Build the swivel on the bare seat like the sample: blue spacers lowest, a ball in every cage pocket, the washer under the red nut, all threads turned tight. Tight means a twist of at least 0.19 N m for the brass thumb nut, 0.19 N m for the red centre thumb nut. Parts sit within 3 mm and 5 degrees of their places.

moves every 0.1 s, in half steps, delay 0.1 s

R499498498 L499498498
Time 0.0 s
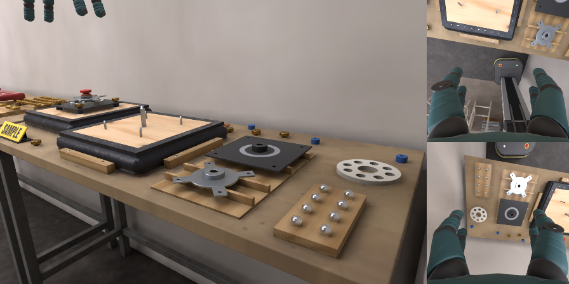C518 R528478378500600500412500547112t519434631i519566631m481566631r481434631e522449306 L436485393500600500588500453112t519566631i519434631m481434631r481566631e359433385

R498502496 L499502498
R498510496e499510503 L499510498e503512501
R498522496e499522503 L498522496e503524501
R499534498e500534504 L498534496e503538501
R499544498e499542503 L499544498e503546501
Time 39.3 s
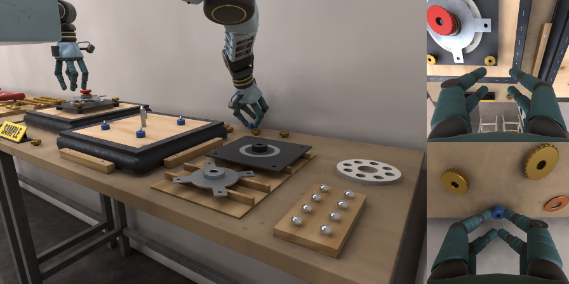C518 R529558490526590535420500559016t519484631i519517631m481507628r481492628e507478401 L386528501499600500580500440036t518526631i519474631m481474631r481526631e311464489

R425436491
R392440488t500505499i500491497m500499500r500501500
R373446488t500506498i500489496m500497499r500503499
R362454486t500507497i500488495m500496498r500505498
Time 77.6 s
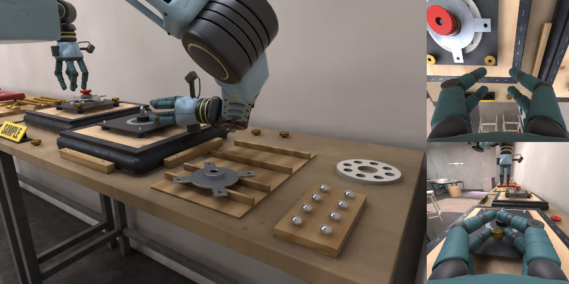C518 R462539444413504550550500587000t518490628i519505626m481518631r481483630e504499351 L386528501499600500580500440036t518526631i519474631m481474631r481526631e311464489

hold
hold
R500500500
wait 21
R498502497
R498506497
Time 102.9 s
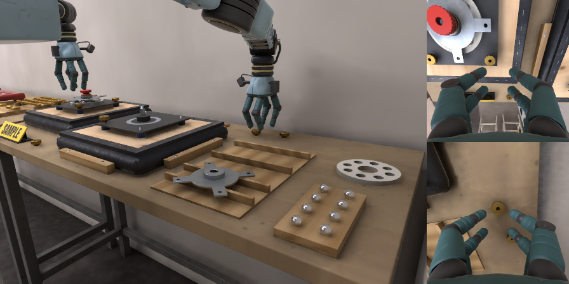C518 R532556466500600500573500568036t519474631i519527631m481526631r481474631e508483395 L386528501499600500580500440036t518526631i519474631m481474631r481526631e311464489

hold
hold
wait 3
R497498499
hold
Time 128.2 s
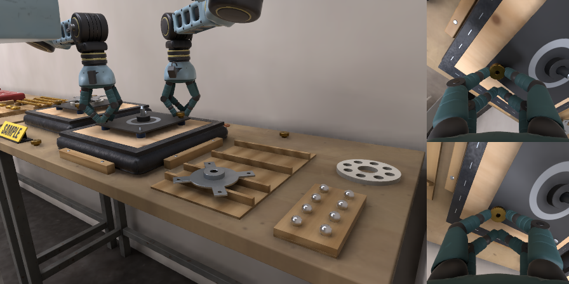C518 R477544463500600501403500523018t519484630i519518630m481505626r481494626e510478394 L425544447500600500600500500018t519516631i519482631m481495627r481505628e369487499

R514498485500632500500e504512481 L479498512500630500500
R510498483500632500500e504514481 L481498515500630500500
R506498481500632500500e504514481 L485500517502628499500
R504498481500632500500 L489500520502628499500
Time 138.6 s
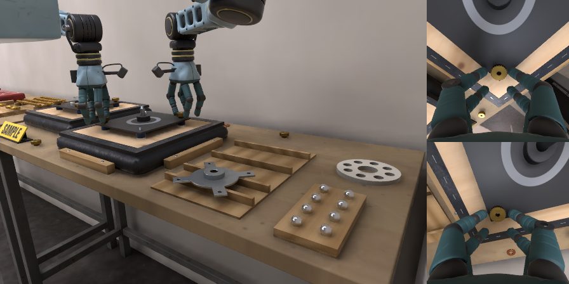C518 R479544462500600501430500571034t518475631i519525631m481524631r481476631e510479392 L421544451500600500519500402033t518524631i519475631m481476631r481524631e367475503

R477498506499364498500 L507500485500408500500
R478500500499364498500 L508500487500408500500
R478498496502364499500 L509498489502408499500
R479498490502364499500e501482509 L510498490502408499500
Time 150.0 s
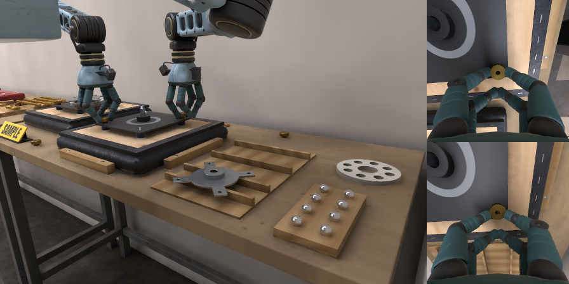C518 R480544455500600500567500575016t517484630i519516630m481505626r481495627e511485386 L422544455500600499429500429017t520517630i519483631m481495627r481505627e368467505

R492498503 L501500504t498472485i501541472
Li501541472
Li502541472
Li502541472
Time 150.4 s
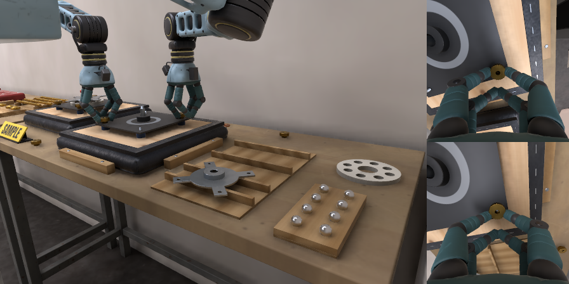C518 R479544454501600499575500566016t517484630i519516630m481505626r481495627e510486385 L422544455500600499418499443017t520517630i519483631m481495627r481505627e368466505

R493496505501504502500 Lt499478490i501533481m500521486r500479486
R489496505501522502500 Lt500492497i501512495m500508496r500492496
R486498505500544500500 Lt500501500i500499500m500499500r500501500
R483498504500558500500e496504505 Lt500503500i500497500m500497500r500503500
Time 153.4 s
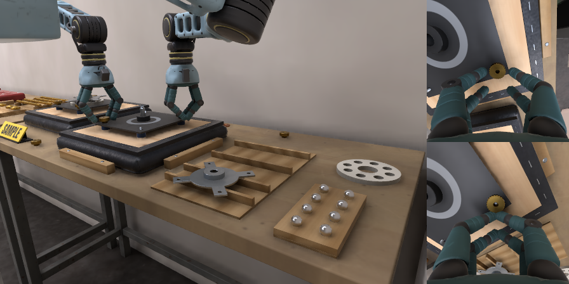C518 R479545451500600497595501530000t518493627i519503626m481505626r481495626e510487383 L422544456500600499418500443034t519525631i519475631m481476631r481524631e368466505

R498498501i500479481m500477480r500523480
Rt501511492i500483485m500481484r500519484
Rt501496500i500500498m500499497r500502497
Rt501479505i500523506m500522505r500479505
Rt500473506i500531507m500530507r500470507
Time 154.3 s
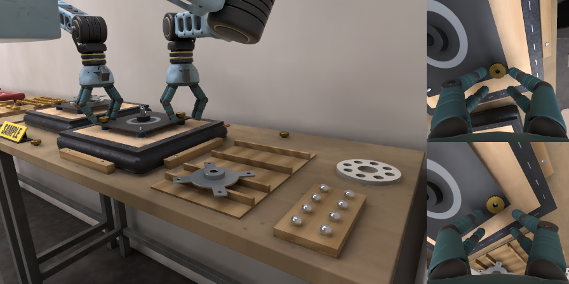C518 R479545451500600497595501530046t519469631i519531631m481532631r481468631e510487383 L422544456500600499418500443034t519525631i519475631m481476631r481524631e368465505

Rt500503500i500498500m500498500r500502500
Rt500504500m500498500
Rt500505500i500498500m500498500r500502500
Rt500505500i500498500m500498500
R500490500502498499500t500503499i500497499m500497499r500504499
R498470501505494497500t500509498i500486497m500486497r500514497
R499458506505478497500t500514496i500477493m500477493r500524493
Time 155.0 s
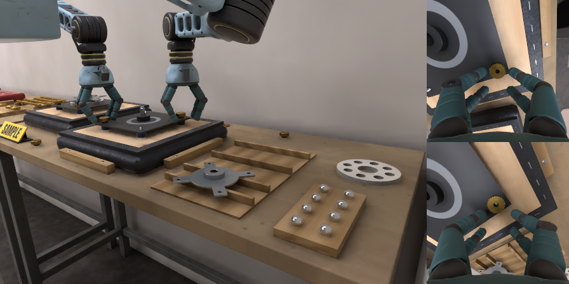C518 R479545451500600498595501530039t519474631i519529631m481529631r481471631e510487383 L422544456500600499418500443034t519525631i519475631m481476631r481524631e368466505

R500464510503450498500t500498501i500500501m500500501r500500501
R502474513502426499500i500507502m500507502r500493502
R503480515503412501500t500491502
R503482515503412501500
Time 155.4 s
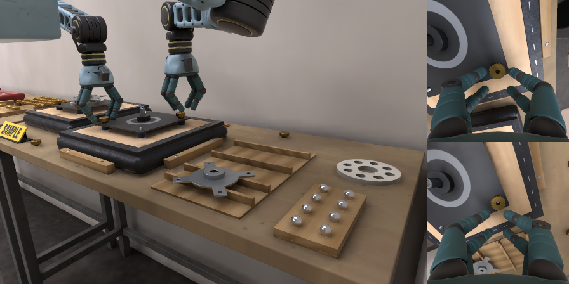C518 R479538453501600500584499554026t519477631i519520630m481520630r481480630e511484384 L422544456500600499418500443034t519525631i519475631m481476631r481524631e368465505

R503486515502422499500
R501498512500444500500
R500514507500470500500
R499520503
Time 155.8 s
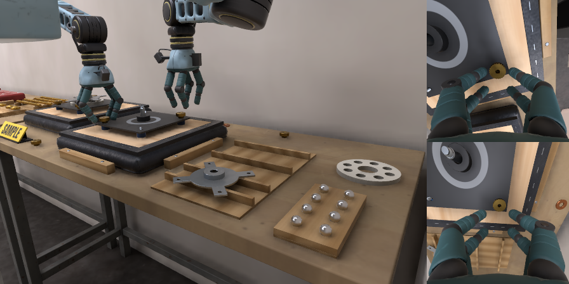C518 R480536456500600502548498588035t519474631i519526631m481526631r481475631e512482386 L422544456500600499418500443034t519525631i519475631m481476631r481524631e368465505

R500516500
hold
hold
hold
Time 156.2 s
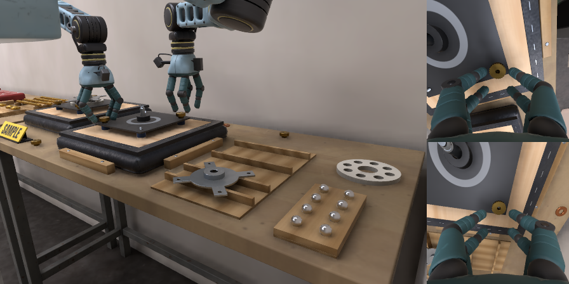C518 R480539457500600502544498590036t519474631i519526631m481526631r481474631e511483386 L422544456500600499418500443034t519525631i519475631m481476631r481524631e368465505

hold
hold
hold
R497498499
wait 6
R498512501498500501500e499498506
R498524504
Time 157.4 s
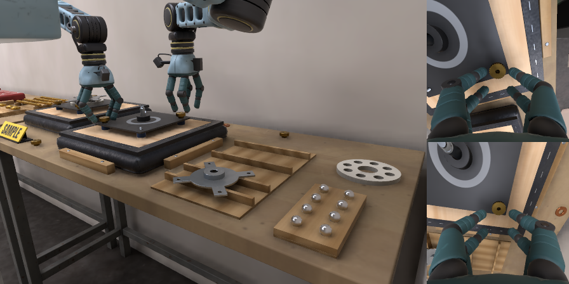C518 R479539457500600502544498590036t519474631i519526631m481526631r481474631e511483386 L422544456500600499418500443034t519525631i519475631m481476631r481524631e368465505

R498528504497502499500
R498524501
hold
hold
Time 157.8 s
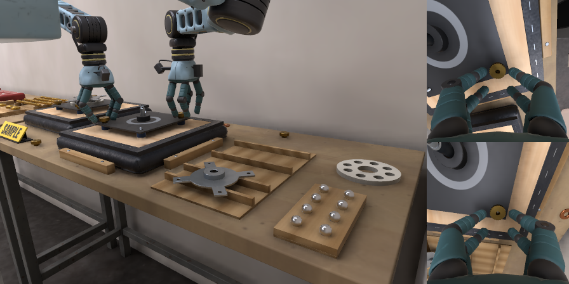C518 R479544457500600500545500589036t519474631i519526631m481526631r481474631e510484388 L422544456500600499418500443034t519525631i519475631m481476631r481524631e368465505

hold
Rt500506500i500494500m500494500r500506500
Rt500512500i500488500m500488500r500512500
Rt500512500m500488500r500512500
Rt500506500i500494500m500494500r500506500
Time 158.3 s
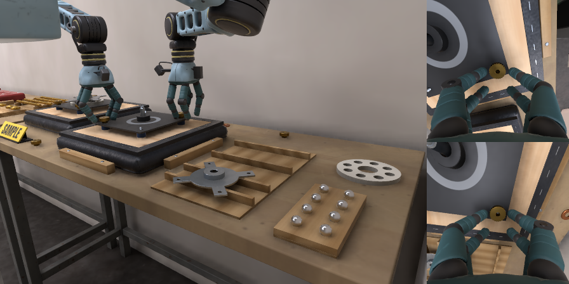C518 R479544457500600500545500589027t519479631i519522631m481522631r481479631e510484388 L422544456500600499418500443034t519525631i519475631m481476631r481524631e368465505

Rt500509496i500485494m500486494r500514494
Rt500519490i500469483m500474485r500527484
Rt500527484i500460473m500466475r500535475
Rt500526485i500461474m500474481r500526481
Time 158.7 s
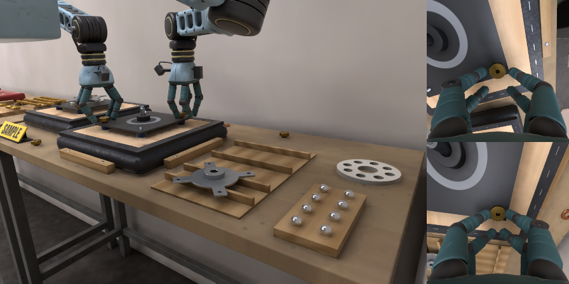C518 R479544457500600500545500589019t518483631i519518631m481507627r481494627e510484388 L422544456500600499418500443034t519525631i519475631m481476631r481524631e368465505

Rt500528485i500459473m500473481r500527481
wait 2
R499498498
R499498498500504500500
R498498497500518500500
R497498495499534503500
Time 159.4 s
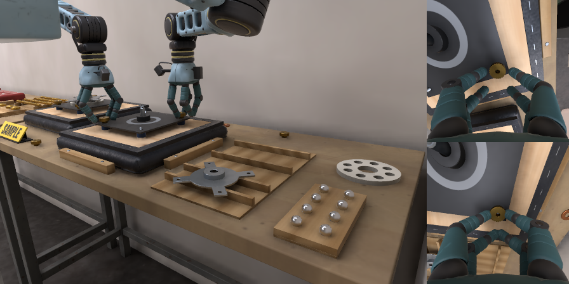C518 R479544457500600500545500589018t518483630i519517631m481505626r481495626e510484388 L422544456500600499418500443034t519525631i519475631m481476631r481524631e368465505

R494498495499544503500
R494498495500546500500
R492498496500532500500
R493498500500516500500
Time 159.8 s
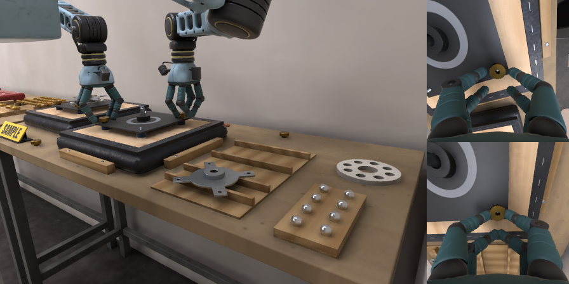C518 R479544456500600500564500576017t517483630i519516631m481505626r481495626e510485387 L422544456500600499418500443034t519525631i519475631m481476631r481524631e368465505

hold
hold
hold
R490498502500524500500
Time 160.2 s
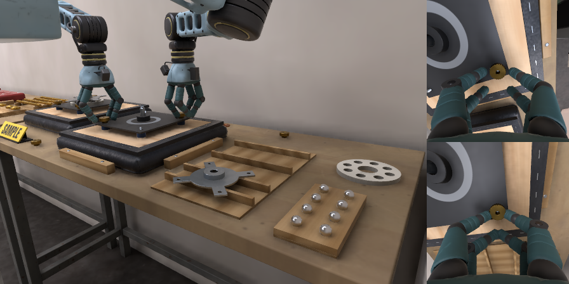C518 R479545456500600500570500572016t517484630i519516630m481505626r481495626e510486386 L422544456500600499418500443034t519525631i519475631m481476631r481524631e368465505

R487498502500542500500
R487498502500538500500t502527486i499461474
Ri499461474
Ri499461474
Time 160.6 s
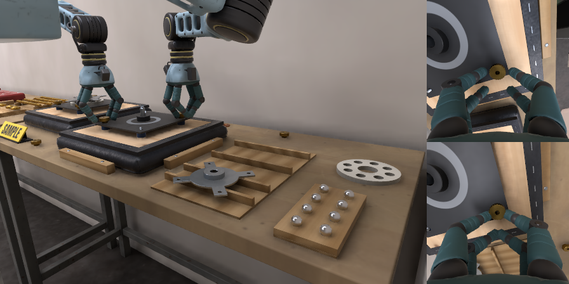C518 R479545455500600499581500559016t516484630i519516630m481505626r481495626e510487386 L422544456500600499418500443034t519525631i519475631m481476631r481524631e368465505

Ri498461473
Ri498461473 L497500502
R491496508503502501500i498461473
R490496507503508501500i498461473
R490498507503512501500i498461473
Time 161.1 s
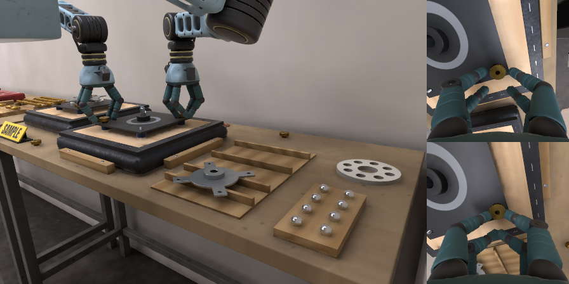C518 R479545455500600499582500557016t516484630i519516630m481505626r481495626e509487386 L422544456500600499418499443034t519525631i519475631m481476631r481524631e367465505

R491498508500512500500i498461473
Ri497461473
Ri497461473
R493498507i497461473
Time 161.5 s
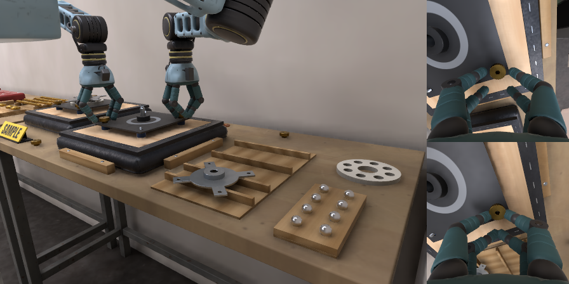C518 R478545455500600499585500552017t517483630i519516631m481505626r481495626e509487386 L422544456500600499418500443034t519525631i519475631m481476631r481524631e367465505

Ri497461473
R495498506503504501500i497461473
R492498506503522501500i497460473
R489498505502542499500i497461473e498502504
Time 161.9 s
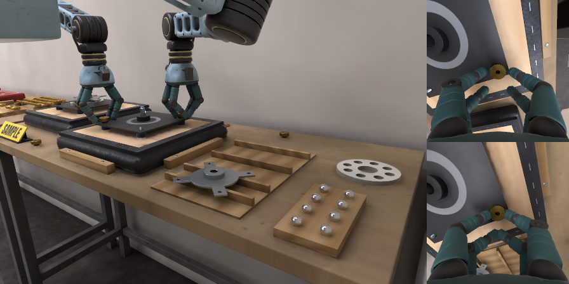C518 R478545455500600500586500551017t518483630i519516631m481505626r481495626e509487386 L422544456500600499418500443034t519525631i519475631m481476631r481524631e368465505

R488498504500556500500i497461473
R487498502500562500500i497460473
R487498502500564500500i497460473
R486498505500564500500i497460473
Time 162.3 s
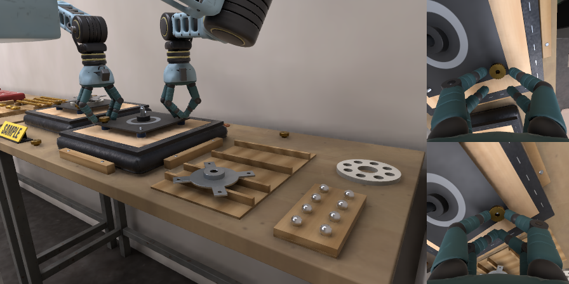C518 R476544455500600500598500520017t517483630i519516631m481505626r481495626e508489386 L422544456500600499418500443034t519525631i519475631m481476631r481524631e368465505

R486498505501564502500i496460472
R486498505503562501500i496460472
R489498505502550499500i496459472
R493498505500536500500i496459472
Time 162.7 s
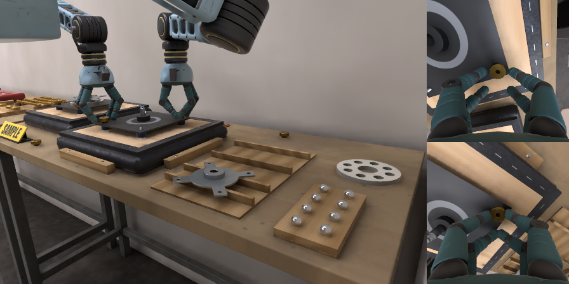C518 R475544455500600500599500486018t517483630i519517631m481505626r481495626e507491386 L422544456500600499418500443034t519525631i519475631m481476631r481524631e368465505

R495498503500526500500i496459472
R495498503500524500500i496459472
R495498506502524499500i496459471
R497498509503522501500i496459472e499498506
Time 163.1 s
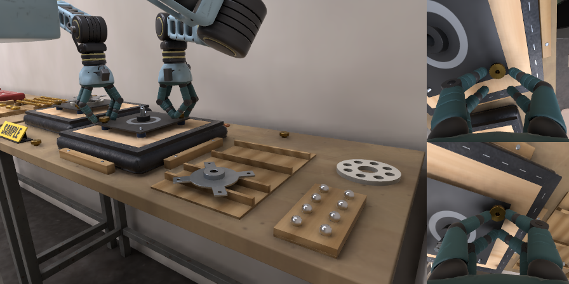C518 R473544455500600499595500468017t517484630i519517631m481505626r481495626e506493386 L422544456500600499418500443034t519525631i519475631m481476631r481524631e368465505

R500498510503516501500i496459472
Rt502526487i496459472
Ri495459472
Ri495459472
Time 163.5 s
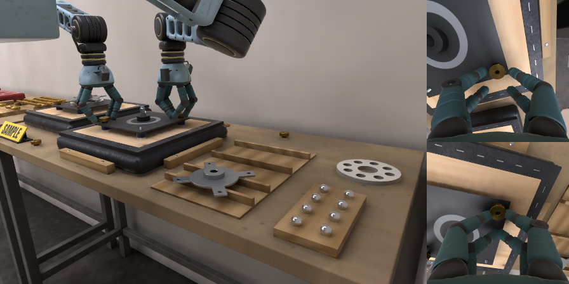C518 R473544455499600500591501459016t517484630i519517631m481505626r481495626e506492386 L422544456500600499418500443034t519525631i519475631m481476631r481524631e368465505

Ri495459472
R501498509500504500500i495459472
R498498511502520499500i495459472
R495498511501536497500i495459472
R495498513502548499500i495459472
R496498515502550499500i495459471
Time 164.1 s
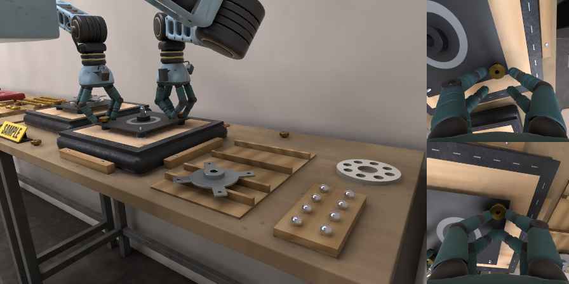C518 R472544455500600499585500447016t517485630i519517631m481505626r481495626e505494387 L422544456500600499418500443034t519525631i519475631m481476631r481524631e368465505

R499498513502536499500t502526486i500460473
R502498510502520499500
hold
R501498504
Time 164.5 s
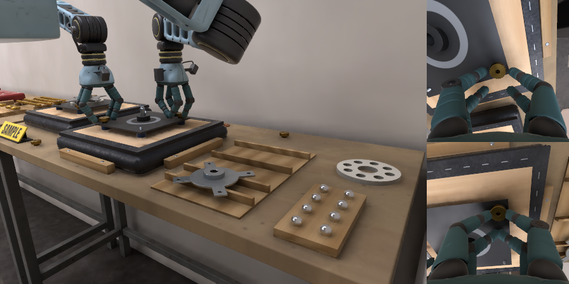C518 R472544456500600500573500432017t518485630i519518631m481505626r481495626e504495388 L422544456500600499418500443034t519525631i519475631m481476631r481524631e368465505

hold
R500500500500500500500
hold
hold
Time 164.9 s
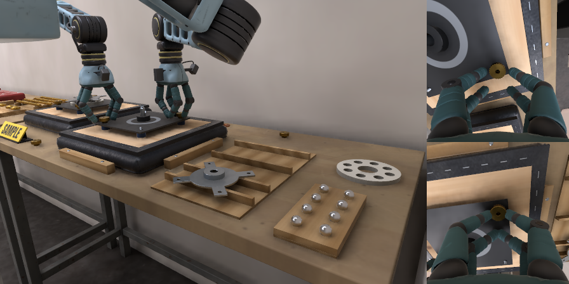C518 R471544456500600500573500432017t518484630i519517631m481505626r481495626e504495388 L422544456500600499418500443034t519525631i519475631m481476631r481524631e368465505

hold
R499500498500500500500
hold
Rm500474481r500526481
Rm500475481r500525481
hold
Rm500476481r500524481
Rm500477481r500523481
Rt500527485
Rm500478481r500522481
Rt500516493i500475488m500490491r500510491
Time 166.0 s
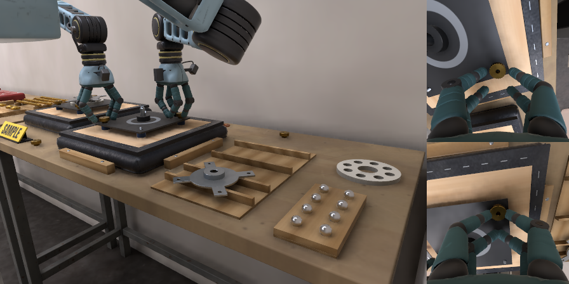C518 R471544456500600499573500432017t517484630i519517631m481505625r481495625e504495387 L422544456500600499418500443034t519525631i519475631m481476631r481524631e368465505

Rt501501499i500497499m500505500r500495500
Rt501498500i500502500m500509502r500491502
Rt501496500i500504500m500510502r500490502
Rt500493501i500506500m500513504r500486504
Rt500492501i500507500m500512504r500487504
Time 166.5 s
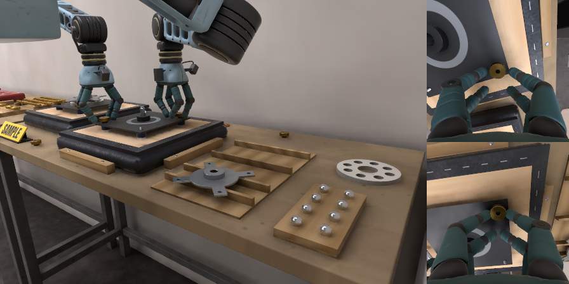C518 R471544456500600500573500432023t518482630i519520631m481512625r481489626e504495387 L422544456500600499418500443034t519525631i519475631m481476631r481524631e368465505

Rt500495501i500503500m500511504r500489504
Rm500507503r500493503
R499498498500494500500r500496502
R503496501502480499500
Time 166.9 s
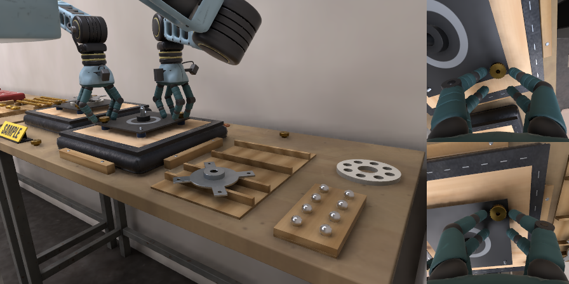C518 R471545456500600499573500432034t518475631i519525631m481525630r481476630e504495387 L422544456500600499418500443034t519525631i519475631m481476631r481524631e368465505

R509496499502452499500m500501501
R515498497502416499500
R518498495500388500500
R518498495500374500500m500499500
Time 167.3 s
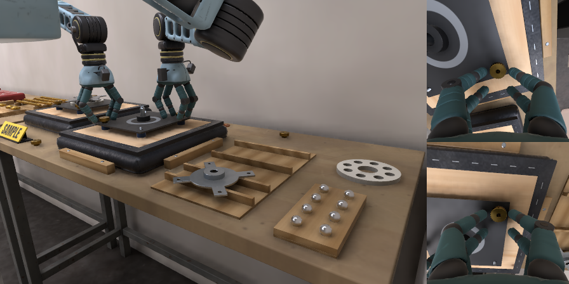C518 R473544456501600500593500463034t518475631i519525631m481526631r481474631e506492387 L422544456500600499418500443034t519525631i519475631m481476631r481524631e368465505

R519498499500370500500r500501500e519468499
R520498501500370500500
R519498506500370500500m500499500
R517498510500370500500
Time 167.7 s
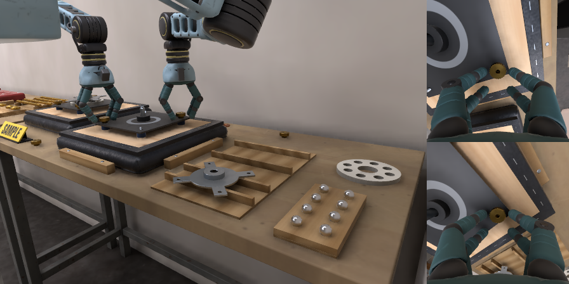C518 R477544456500600500595500533034t518475631i519525631m481526631r481475631e509488386 L422544456500600499418500443034t519525631i519475631m481476631r481524631e368466505

R512498514500368500500
R509500516499368498500e504476519
R506498515499390498500
R504498509500434500500
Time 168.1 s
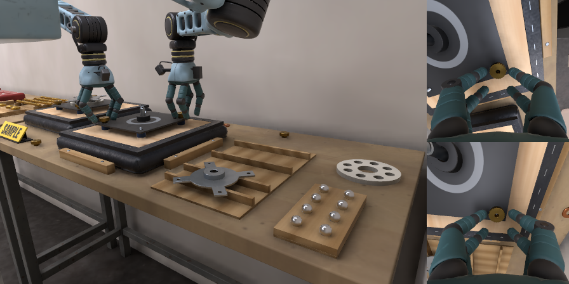C518 R479544459500600500531500595034t518475631i519525631m481525631r481475631e510483389 L422544456500600499418500443034t519525631i519475631m481476631r481524631e368466505

R499498503
hold
hold
hold
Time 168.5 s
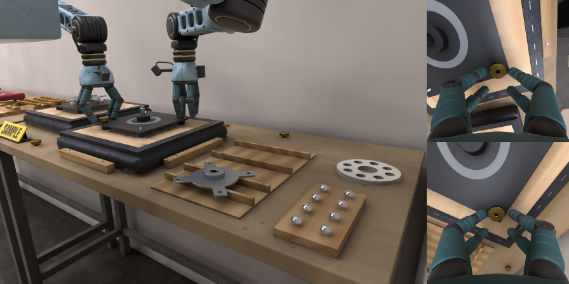C518 R480544460500600500512500599034t518475631i519525631m481525631r481475631e510483390 L422544456500600499418500443034t519525631i519475631m481476631r481524631e368466505

Rt500511500i500489500m500489500r500510500
Rt500512500i500488500m500488500r500511500
Rt500512500i500488500m500488500r500512500
Rt500503498i500498499m500498499r500502499
Rt501513494i500482492m500486493r500514493
